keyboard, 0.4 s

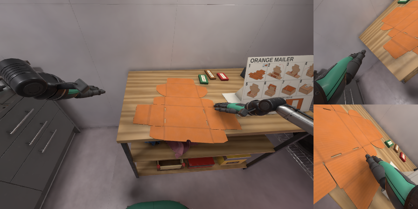R 385 511 383, 2 100 -7, -32 7 94, 30, tips 56 104 74, 27 144 97, 4 155 100, -17 145 97, -39 120 88. L -252 338 299, -1 100 -5, -6 -5 -100, 28, tips 55 -104 74, 27 -141 100, 5 -153 102, -17 -145 97, -39 -121 88. Base. Head -4 38. Camera 1286, 1 72 70, 100 -1 0

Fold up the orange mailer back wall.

R> x1 middle -1 0 2 L> d70 f52 w34 k1 e2 x1
